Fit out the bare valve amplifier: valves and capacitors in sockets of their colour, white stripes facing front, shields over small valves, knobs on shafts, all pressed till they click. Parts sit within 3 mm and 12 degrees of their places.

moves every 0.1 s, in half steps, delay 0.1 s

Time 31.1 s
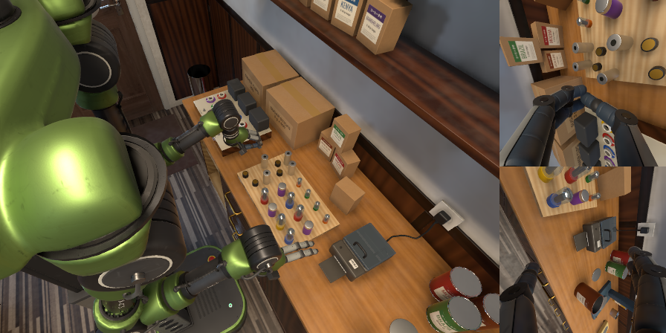C554 R525698311563573525569432526126t500425646i512574647m488574647e424668271 L497702431563571531426568496000t500506644i512497646m488497645e399675379

L446496607534514532500
L449496603528516535500m500501500
L453496598524518537500i500501500
L455496592519520538500
L457496586513522538500
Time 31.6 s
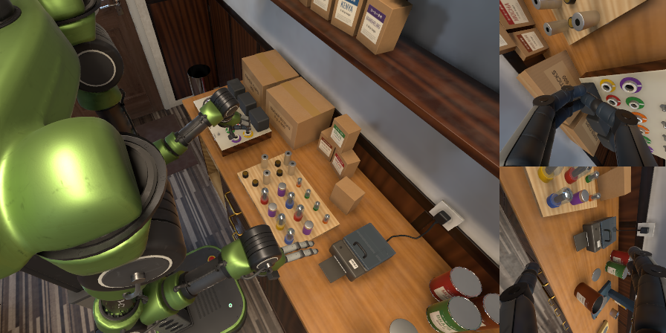C554 R525698311563573525569432526126t500425646i512574647m488574647e424668271 L487702451550578537414548517000t500506644i512497646m488497646e406676381

L461496581507524539500
L464496578503524541500
L465494577497526539500t500499500
L464494574493528538500
L464494574491530537500
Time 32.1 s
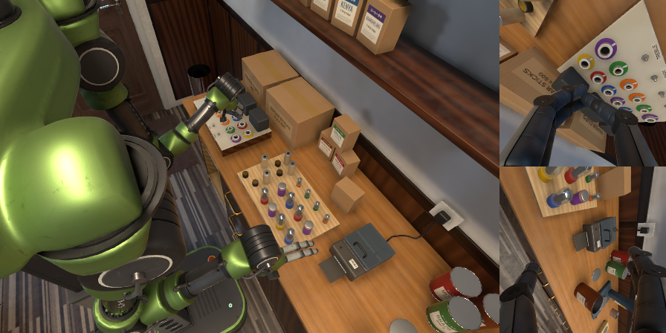C554 R525698311563573525569432526126t500425646i512574647m488574647e424668271 L478701470531591528409519537000t500506644i512497646m488497646e416675390

L464494574488530534500
L463494575488532531500
L464494578485534529500
L460496583485536526500
L461496589484538523500i500501500m500501500
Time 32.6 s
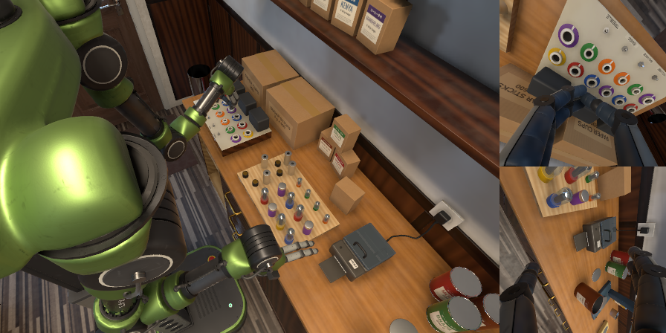C554 R525698311563573525569432526126t500425646i512574647m488574647e424668271 L470701487515598511419506558000t500505644i512497646m488497646e425672404

L460496596485540519500
L462494605486540517500
L468494615487540513500t500499500
L474494620490540510500
L483498614493536505500
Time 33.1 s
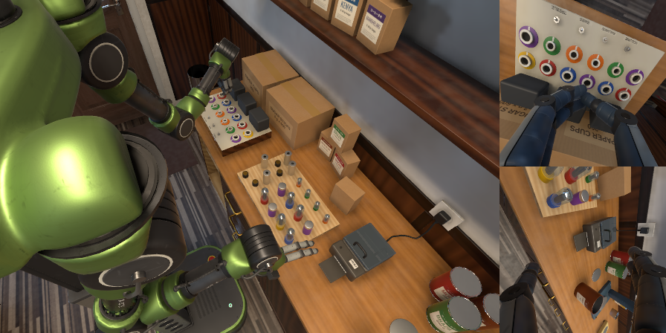C554 R525698311563573525569432526126t500425646i512574647m488574647e424668271 L463700508506600498437505578000t500505644i512497646m488497646e430665422

L492502601496528505500
L499514573499520502500
L500524546500512500500
L501530521
L501528506
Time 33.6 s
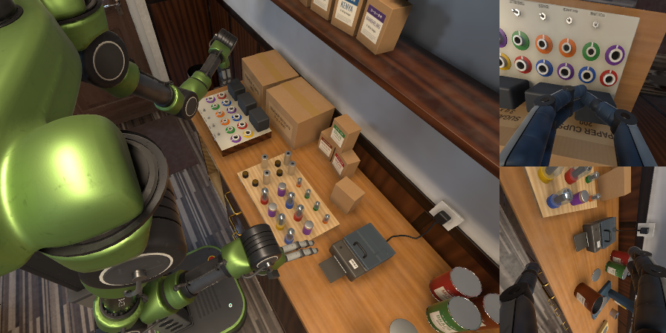C554 R525698311563573524569432527126t500425646i512574647m488574647e424668271 L462704524503600494450507586000t500505644i512497646m488497646e433657434

L501520498
hold
hold
hold
hold
hold
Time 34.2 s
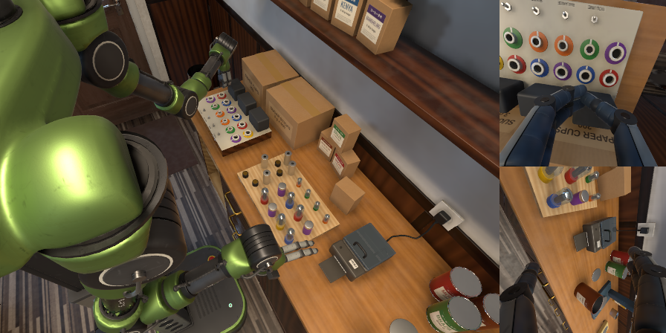C554 R525698311563573524569432527126t500425646i512574647m488574647e424668271 L462707524503600495449506586000t500505644i512497646m488497646e433657434

hold
L499496494
hold
L501496496
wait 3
L501486493
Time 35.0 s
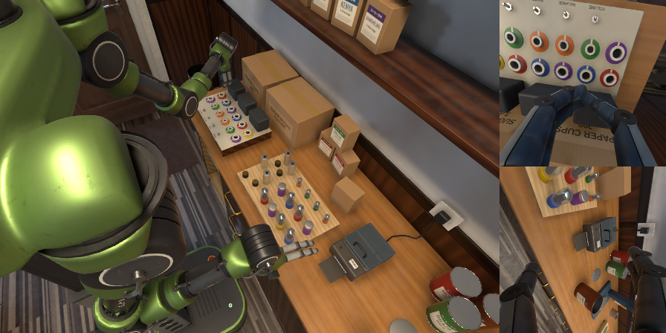C554 R525698311563573524569432527126t500425646i512574647m488574647e424668271 L462707524503600495449506586000t500505644i512497646m488497646e433658434

L504476485503496500500t500507501i500493500m500494500
L514474466503490500500t500519502i500481501m500481501
L523480445504484498500t500526502i500473501m500473501
L536488419505474497500t500522500i500476500m500475500
L545494401508466493500
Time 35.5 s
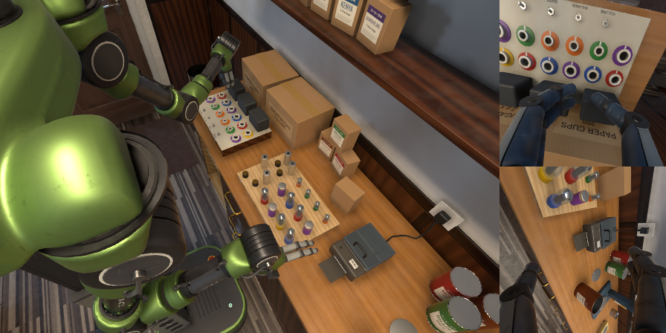C554 R525698311563573524569432527126t500425646i512574647m488574647e424668271 L467703514505600498440504580043t500531646i512471647m488471647e433661428

L549498393510460490500
L548500395511458489500
L544502402512458484500
L541502410514458483500
L536502416513460480500
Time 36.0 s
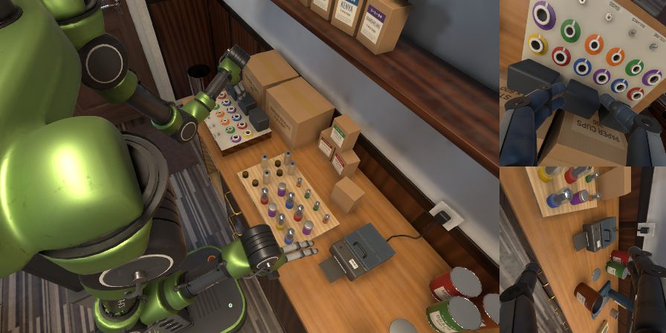C554 R525698311563574524569432526126t500425646i512574647m488574647e424668271 L477703495513599510420504560051t500534645i512467646m488466646e432668413

L535502420513462477500
L531504425511464473500
L530504427511464470500
L529502431509466469500
L528502433509466466500
